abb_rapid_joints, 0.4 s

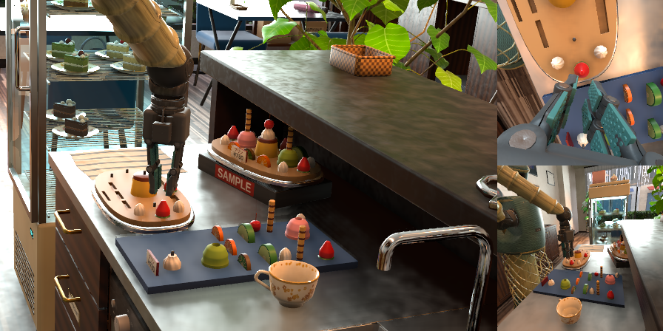R joints 134 36 35 120 -67 -54 -13, 636 -186 111, 0 0 -100, 95 -32 0, 19. Torso joints 582. Base. Camera 466 -1687 657, 21 93 -31, 98 -19 8
MoveAbsJ [134.1,36.1,35.4,119.6,-67.0,-54.4,-12.5], vmax, fine, tool0;
g_MoveTo 18.8;
Set_torso [582.0];
Set_base [0.0,0.0,0.0];

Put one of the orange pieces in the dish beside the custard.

MoveAbsJ [129.2,40.1,36.8,111.3,-68.3,-57.9,-36.0], vmax, fine, tool0;
g_MoveTo 19.0;
Set_torso [582.8];
Set_base [-0.1,0.0,0.0];
